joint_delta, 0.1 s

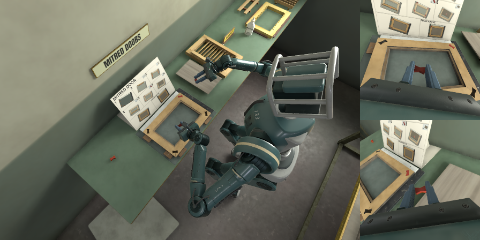R joints 26 45 -27 116 -122 59 -3, 513 -161 97, 59 54 -60, 68 -73 0, 27. L joints 30 59 -53 137 -164 60 55, 445 163 82, 77 -28 -58, -34 -94 0, 27. Torso joints 276. Base. Camera 204 581 1131, 22 -38 -90, -86 -52 1

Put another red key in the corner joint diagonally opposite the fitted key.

R500500500500500500500473 L500499500500500501500473 B490533484
